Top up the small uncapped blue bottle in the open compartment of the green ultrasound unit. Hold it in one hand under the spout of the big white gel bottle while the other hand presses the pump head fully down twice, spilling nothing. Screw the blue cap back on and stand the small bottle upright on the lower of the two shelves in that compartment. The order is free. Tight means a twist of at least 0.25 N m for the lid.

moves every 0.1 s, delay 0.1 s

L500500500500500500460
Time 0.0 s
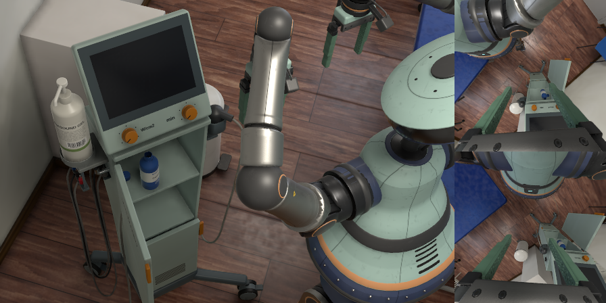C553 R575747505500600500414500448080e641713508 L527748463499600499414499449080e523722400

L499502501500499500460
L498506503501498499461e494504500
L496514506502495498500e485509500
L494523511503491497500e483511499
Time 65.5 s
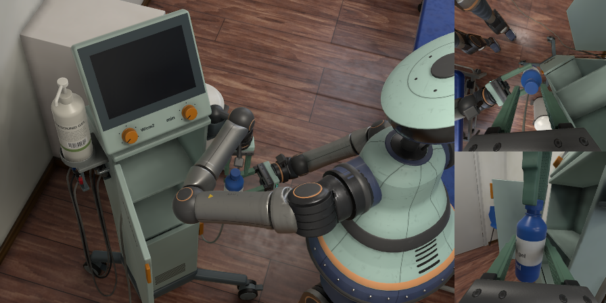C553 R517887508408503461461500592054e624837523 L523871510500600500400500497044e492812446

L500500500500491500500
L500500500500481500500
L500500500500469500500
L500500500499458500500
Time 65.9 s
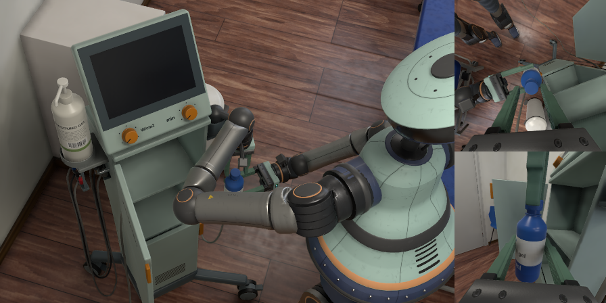C553 R517887508408503461461500592054e624837523 L523871510499600500405500470044e493813445

L500500500499452499500e502505499
L500500500500450500500
L500500499500450500500
L500500500500450500500
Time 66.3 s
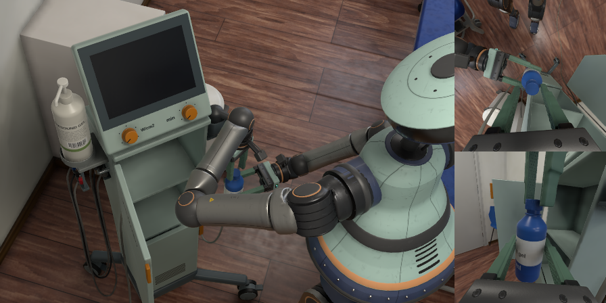C553 R517888508408503461461500592054e624837523 L523871510500600500442500419044e494815445

L500500500500450500500
L500500500500450500500
L500500500500458499500
L500500500500470499500
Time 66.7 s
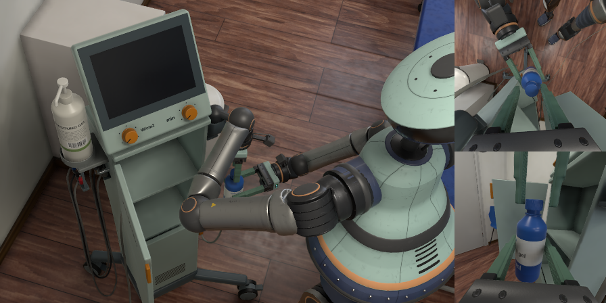C553 R517887508408503461461500592054e624837523 L523871510500600500510500401044e496820445

L500500500500482500500
hold
hold
L500501499500501500492
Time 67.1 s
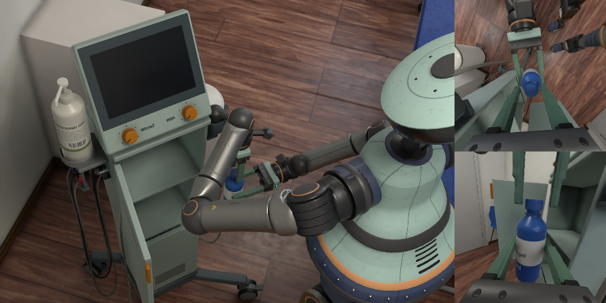C553 R517887508408503461461500592054e624837523 L522871510500600500532500405044e497822444

L499502498
L498502497
L498502498
hold
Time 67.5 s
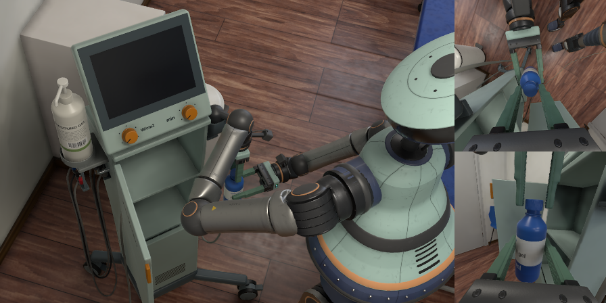C553 R517887508408503461461500592054e624837523 L522872509500600500532500405036e497822443

L499501499
L499500499500500500464
L500500500
hold
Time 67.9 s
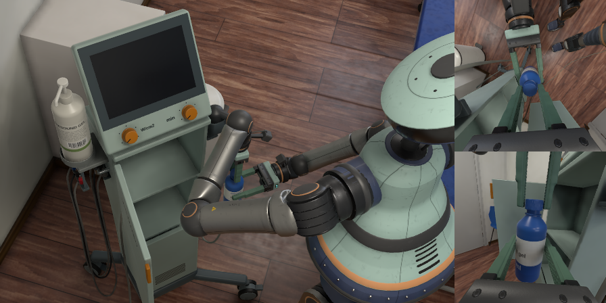C553 R517887508408503461461500592054e624837523 L522872509500600500532500405029e497822443

hold
hold
hold
L500500500500510500500e497494501
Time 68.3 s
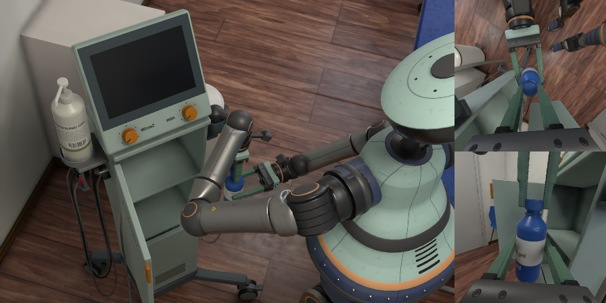C553 R517888508408503461461500592054e624837523 L522872509500600500532500405028e497822443

L500500500500523500500
L500500500500538500500
L501500500500547500500
L501500500500552501500
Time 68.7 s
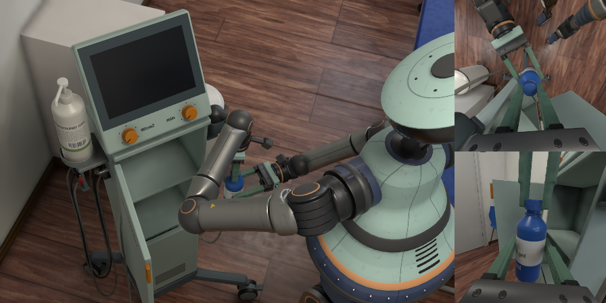C553 R517887508408502461461500592054e624837523 L522872509500600500482500402028e495818443

L501500500501554500500
L500500499501553500500
L500500500501553500500e494489501
L500500500500553500500
